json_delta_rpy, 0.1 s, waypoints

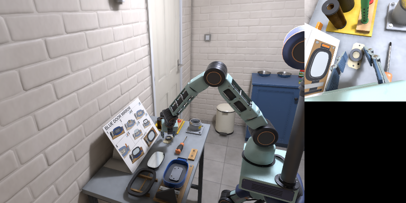R 560 -127 841, 27 -51 -82, -89 -46 0, 58. Base. Camera 107 967 1601, 42 -82 -40, -90 -43 -6

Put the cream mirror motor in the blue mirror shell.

{"arm": {"position": {"x": -0.5, "y": 0.5, "z": -4.4}, "rotation": {"roll": 0.2, "pitch": 0.3, "yaw": 0.5}}}
